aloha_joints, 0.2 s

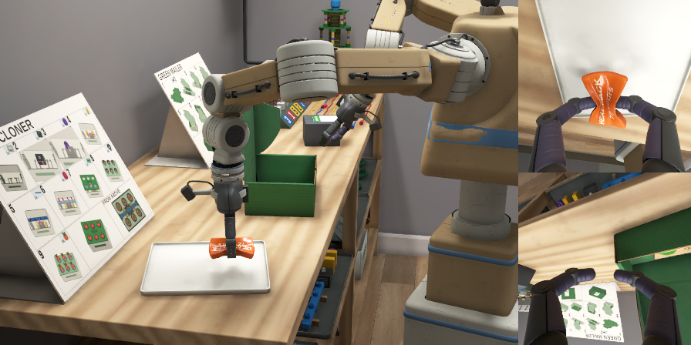R joints 113 4 -120 118 -69 -23 117, 432 -130 909, 55 -4 -84, 8 100 0, 24, tips 0 -20 130, 0 20 130. L joints 107 63 -122 92 -72 7 -120, 360 475 846, -3 -2 -100, 53 -85 0, 19, tips 0 18 130, 0 -18 132. Torso joints 476. Base. Camera -320 1594 1409, 46 -84 -29, -88 -48 0
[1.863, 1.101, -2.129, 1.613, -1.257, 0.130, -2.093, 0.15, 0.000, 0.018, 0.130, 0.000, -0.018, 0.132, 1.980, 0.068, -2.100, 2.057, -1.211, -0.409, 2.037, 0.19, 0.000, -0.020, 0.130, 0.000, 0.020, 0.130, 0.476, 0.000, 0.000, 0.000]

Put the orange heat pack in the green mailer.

[1.934, 1.092, -2.086, 1.687, -1.349, 0.153, -1.992, 0.03, 0.000, 0.016, 0.129, 0.000, -0.012, 0.129, 1.979, 0.068, -2.101, 2.057, -1.210, -0.410, 2.037, 0.19, 0.000, -0.020, 0.130, 0.000, 0.020, 0.130, 0.476, 0.000, 0.000, 0.000]
